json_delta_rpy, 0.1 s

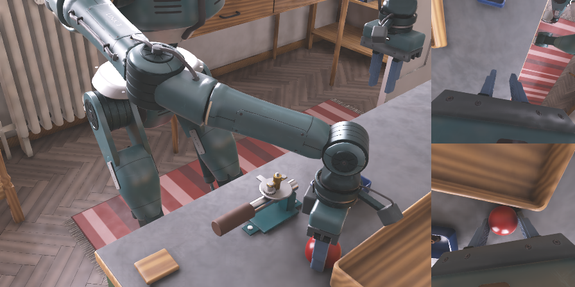R 602 -78 13, -1 0 -100, 43 -90 0, 57. L 443 261 154, 0 0 -100, -100 0 0, 30. Base. Camera 896 -541 586, -65 51 -57, 62 79 0

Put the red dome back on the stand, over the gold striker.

{"right": {"position": {"x": 0.0, "y": 0.0, "z": 3.0}, "grip": 0.44}}
